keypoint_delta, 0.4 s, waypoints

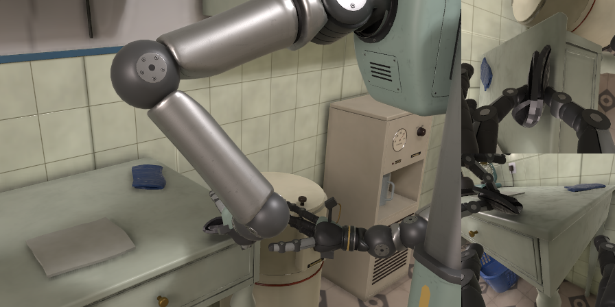R 118 553 969, -98 1 22, 22 0 98, 126, tips 0 -76 144, 23 102 130, 0 74 147, -23 103 129. L 11 503 907, -14 52 84, 35 82 -45, 8, tips 0 12 144, 23 -79 145, 0 -14 148, -23 -83 143. Camera 1393, 0 34 94, 100 0 0

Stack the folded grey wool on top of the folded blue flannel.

R500500500t500500500i500502497m500500500r500500500 L501458499497492504503506497t500490496i500501501m500522490r500502501
